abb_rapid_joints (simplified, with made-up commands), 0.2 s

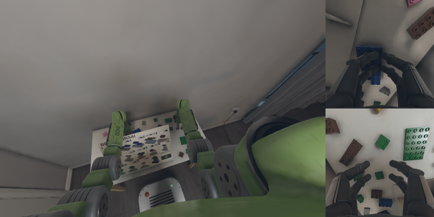R joints 10 -4 45 44 148 102 -32, 501 -274 70, 0 0 -100, -98 19 0, 44, tips 18 -30 146, 18 30 147, -18 30 146, -18 -30 147. L joints -9 17 16 49 150 97 0, 550 128 44, 2 0 -100, 93 36 2, 5, tips 19 10 147, 18 -10 147, -18 -10 147, -18 10 146. Torso joints 830. Base. Camera 104 -22 907, 57 -17 -81, -29 -96 0
T_ROB_R: MoveAbsJ [10.5,-4.4,45.4,44.0,148.4,102.4,-31.6], v10, fine, tool0;
T_ROB_R: g_MoveTo 43.9;
T_ROB_R: Set_thumb [18.4,-29.7,146.1];
T_ROB_R: Set_index [18.4,30.2,146.9];
T_ROB_R: Set_middle [-18.4,30.2,146.5];
T_ROB_R: Set_ring [-18.4,-29.8,146.9];
T_ROB_L: MoveAbsJ [-8.5,16.9,16.2,49.1,150.2,97.2,0.2], v10, fine, tool0;
T_ROB_L: g_MoveTo 4.5;
T_ROB_L: Set_thumb [18.8,10.4,147.0];
T_ROB_L: Set_index [18.4,-10.1,146.9];
T_ROB_L: Set_middle [-18.4,-10.4,146.8];
T_ROB_L: Set_ring [-18.4,9.9,146.5];
Set_torso [829.8];
Set_base [0.0,0.0,0.0];

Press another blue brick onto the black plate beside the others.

T_ROB_R: MoveAbsJ [10.5,-4.3,45.4,43.9,148.4,102.4,-31.6], v10, fine, tool0;
T_ROB_R: g_MoveTo 44.0;
T_ROB_R: Set_thumb [18.4,-30.4,145.5];
T_ROB_R: Set_index [18.4,30.3,146.9];
T_ROB_R: Set_middle [-18.4,30.4,146.5];
T_ROB_R: Set_ring [-18.4,-29.7,147.0];
T_ROB_L: g_MoveTo 7.0;
T_ROB_L: Set_thumb [18.8,10.3,147.0];
T_ROB_L: Set_index [18.4,-12.0,147.9];
T_ROB_L: Set_middle [-18.4,-11.0,146.6];
T_ROB_L: Set_ring [-18.4,10.4,147.0];
Set_base [0.1,0.0,0.0];
